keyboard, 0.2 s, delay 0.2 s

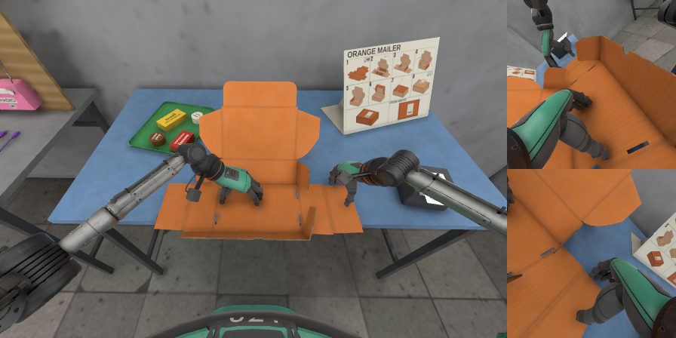R 263 543 359, 1 99 -10, -21 10 97, 69, tips 15 3 125, 22 86 126, 4 88 125, -12 91 122, -28 93 108. L -42 562 334, 2 100 0, -100 2 1, 92, tips 14 8 124, 21 -99 126, 6 -99 124, -12 -101 122, -28 -100 105. Base. Head 0 48. Camera 577, 0 77 63, 100 0 0

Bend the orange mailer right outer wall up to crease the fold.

R> z4 index 0 1 0 L> x2
